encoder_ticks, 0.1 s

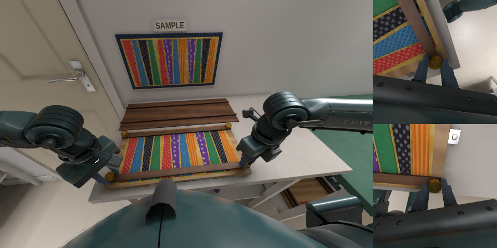R joints 98 71 -99 144 -90 87 -124, 279 -234 47, 0 0 -100, 29 -96 0, 26. L joints 114 56 -117 140 -86 76 132, 292 192 47, 0 0 -100, -78 63 0, 25. Torso joints 335. Base. Head -8 45. Camera 110 -11 415, 70 -10 -71, -14 -99 0
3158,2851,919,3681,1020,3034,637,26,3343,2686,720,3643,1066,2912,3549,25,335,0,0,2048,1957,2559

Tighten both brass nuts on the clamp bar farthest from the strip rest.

3148,2849,930,3681,1020,3038,976,13,3341,2686,723,3643,1065,2914,3215,13,335,0,0,2048,1957,2559
